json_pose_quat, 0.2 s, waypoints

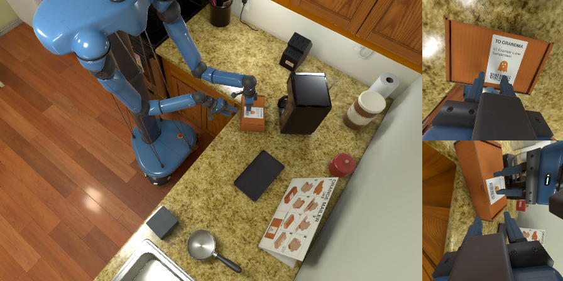R 525 185 120, 71 46 -53, 45 29 85, 50. L 574 291 101, 10 7 -99, 54 -84 0, 37. Base. Camera 916 -580 1458, -25 36 -90, 80 60 2
{"right": {"position": [0.525, 0.185, 0.120], "rotation": [0.231, 0.419, 0.768, 0.425], "gripper": 0.050}, "left": {"position": [0.574, 0.291, 0.101], "rotation": [0.017, -0.957, -0.283, -0.058], "gripper": 0.037}, "base": [0.000, 0.000, 0.000]}

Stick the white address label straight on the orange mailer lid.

{"right": {"position": [0.523, 0.184, 0.121], "rotation": [0.232, 0.418, 0.768, 0.426]}, "left": {"position": [0.541, 0.324, 0.118], "rotation": [0.031, -0.954, -0.282, -0.099], "gripper": 0.047}}
